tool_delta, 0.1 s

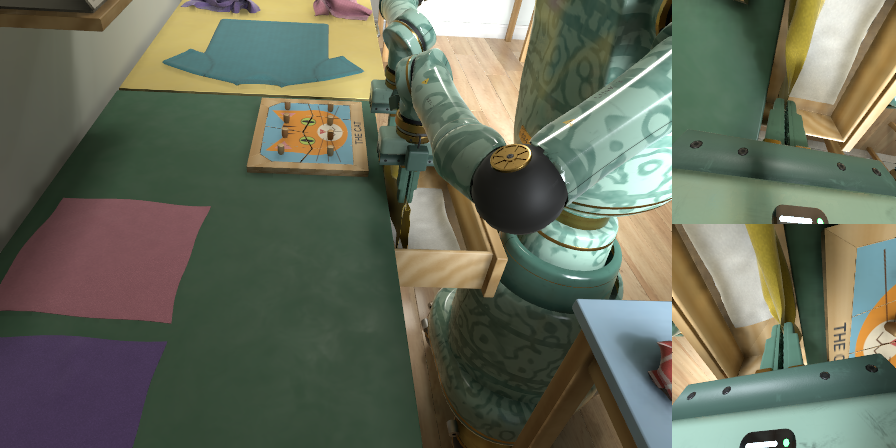R 143 520 871, 0 100 0, -100 0 -2, 3. L 146 519 696, 0 100 -1, 100 0 3, 2. Base. Camera 1307, 3 65 76, 100 -5 0

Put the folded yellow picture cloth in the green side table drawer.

R500500512500500500502 L498499513500500500499 B500500500
